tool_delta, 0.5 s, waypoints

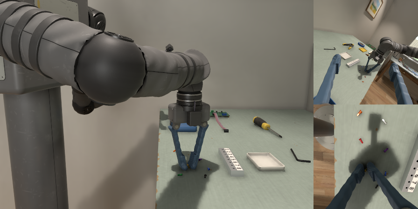R 82 301 697, 0 100 0, 96 0 28, 8. L 71 91 1029, 40 7 -91, -85 -35 -40, 124. Camera 314, 0 20 98, 100 0 0

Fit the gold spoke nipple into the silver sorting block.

R500500500500500500511 L500500500
